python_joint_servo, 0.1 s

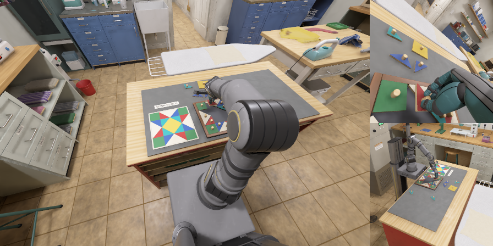R joints 43 2 30 121 -37 26 54, 468 -130 71, 2 -1 -100, 79 -61 3, 7, tips 13 30 105, 18 49 106, 3 50 105. Torso joints 493. Base. Head -14 54. Camera 10 141 575, 56 -14 -81, -25 -97 0
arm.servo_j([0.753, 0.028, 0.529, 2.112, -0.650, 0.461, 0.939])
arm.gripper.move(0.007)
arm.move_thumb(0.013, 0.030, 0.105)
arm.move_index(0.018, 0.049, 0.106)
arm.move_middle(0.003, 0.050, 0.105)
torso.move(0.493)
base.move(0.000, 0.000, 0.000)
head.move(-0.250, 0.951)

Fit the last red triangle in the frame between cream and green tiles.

arm.servo_j([0.734, 0.080, 0.525, 2.112, -0.742, 0.466, 1.019])
arm.gripper.move(0.000)
arm.move_thumb(0.013, 0.034, 0.103)
arm.move_index(0.018, 0.048, 0.105)
arm.move_middle(0.003, 0.049, 0.105)
